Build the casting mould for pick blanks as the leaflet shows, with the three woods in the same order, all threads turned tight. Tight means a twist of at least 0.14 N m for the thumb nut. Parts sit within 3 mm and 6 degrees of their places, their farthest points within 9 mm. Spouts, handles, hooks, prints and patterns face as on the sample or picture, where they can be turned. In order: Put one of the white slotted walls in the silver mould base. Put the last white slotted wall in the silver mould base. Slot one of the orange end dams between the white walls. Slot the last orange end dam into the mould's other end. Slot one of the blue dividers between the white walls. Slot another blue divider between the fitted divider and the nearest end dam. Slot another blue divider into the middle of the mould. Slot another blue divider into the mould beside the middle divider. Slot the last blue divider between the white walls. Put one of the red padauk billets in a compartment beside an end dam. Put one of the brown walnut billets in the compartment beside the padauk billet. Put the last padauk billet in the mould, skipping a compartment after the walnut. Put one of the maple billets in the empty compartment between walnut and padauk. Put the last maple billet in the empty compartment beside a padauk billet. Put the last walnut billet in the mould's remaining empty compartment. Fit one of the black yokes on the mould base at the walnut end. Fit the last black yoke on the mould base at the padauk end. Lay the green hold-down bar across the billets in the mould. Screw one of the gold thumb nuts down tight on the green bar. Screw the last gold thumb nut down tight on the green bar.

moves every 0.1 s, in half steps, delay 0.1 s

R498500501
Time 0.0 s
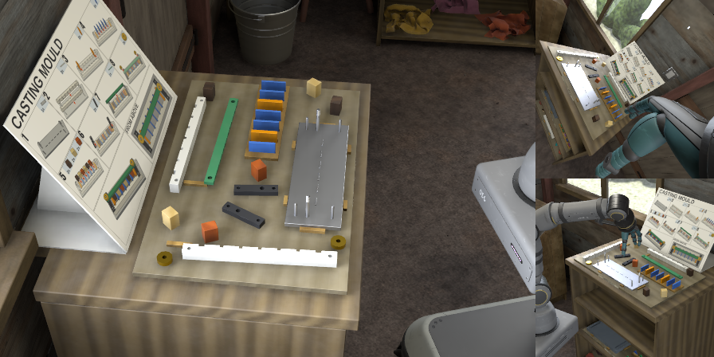C544 R572698602500600500403500477081t513490603i518589604m503590605e634675547

R498504501
R498514501e500516500
R497530499e500532500
R497548499e500546500
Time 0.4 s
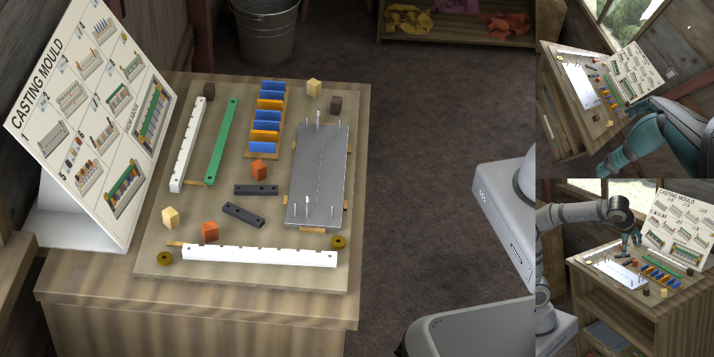C544 R572700603500600500403500477081t513490603i518589604m503590605e634675547

R497560499e504550499
R498562501e504550499
R500556500e502550499
R500548500e500550500
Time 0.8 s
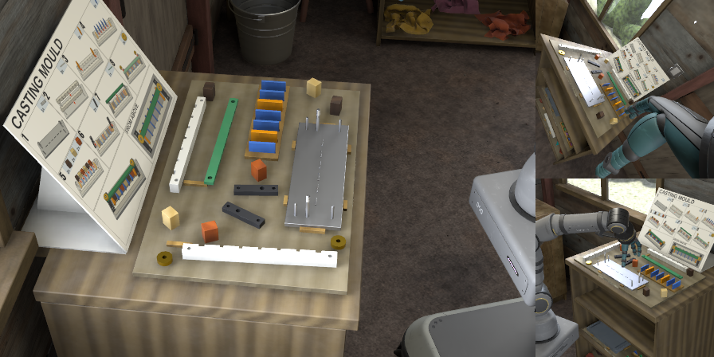C544 R572710602500600500403500477081t513490603i518589604m503590605e634684546

R498548501e500550500
R497548499e500550500
R497548499e498550501
R497548499e500550500
